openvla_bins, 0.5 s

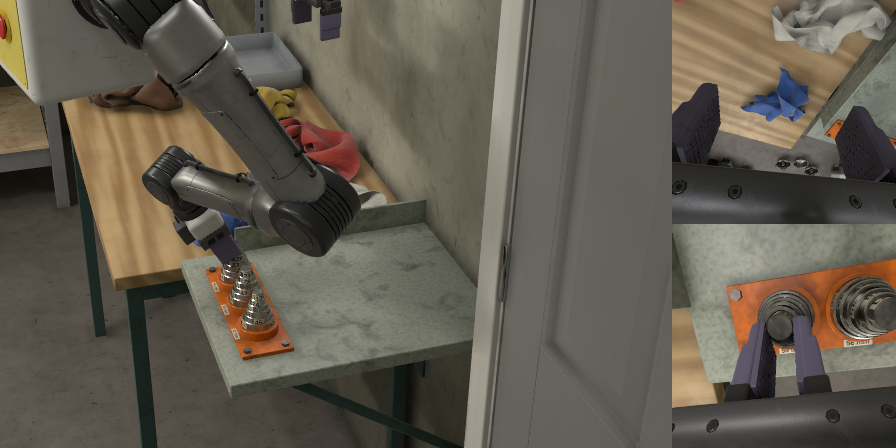R -184 42 1883, 44 68 58, 33 48 -82, 18. L -38 -377 2117, -1 87 50, 51 43 -74, 94. Camera 1057, 1 -87 -50

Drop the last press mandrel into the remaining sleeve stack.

128 128 128 128 128 128 90 128 128 128 128 128 128 255
